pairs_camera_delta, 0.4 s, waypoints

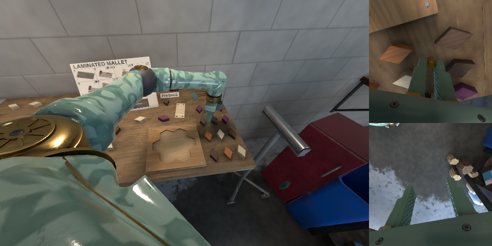R 518 372 205, 0 70 72, 67 -54 52, 48. L 127 -24 683, 0 69 73, 36 -68 64, 13. Base. Camera 553, 0 -69 -72

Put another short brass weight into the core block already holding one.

R: position x=+0 y=+0 z=+0 | L: position x=-58 y=-48 z=+0 rotation rx=-0.4 ry=-17.5 rz=-18.1 grip=-13 | base forward=+0 left=+0 turn_left=+0.0
